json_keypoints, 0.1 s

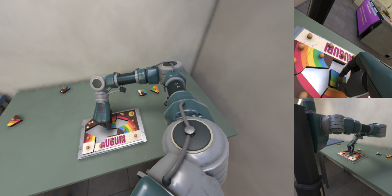R 424 -192 39, -2 2 -100, -60 80 2, 3, tips 16 33 125, 16 57 126, 7 45 64, -10 42 57, -21 41 52. Base. Head -55 49. Camera 98 -69 581, 38 -54 -75, -82 -57 0
{"arm": {"points": [425.9, -194.1, 158.6, 430.6, -201.3, 38.4, 416.8, -182.9, 38.9], "thumb": [15.8, 33.0, 124.5], "index": [15.8, 57.4, 126.0], "middle": [6.8, 44.5, 64.3], "ring": [-10.3, 42.2, 57.3], "little": [-21.4, 41.4, 52.1]}, "base": [0.0, 0.0, 0.000], "head": [-0.960, 0.850]}

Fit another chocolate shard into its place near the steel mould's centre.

{"arm": {"points": [427.5, -195.8, 156.0, 431.3, -201.9, 35.8, 419.4, -185.9, 36.3], "thumb": [16.2, 41.0, 122.5], "index": [16.7, 50.4, 123.3], "middle": [6.7, 44.5, 64.2], "ring": [-10.6, 42.4, 57.3], "little": [-20.9, 41.4, 52.0]}}
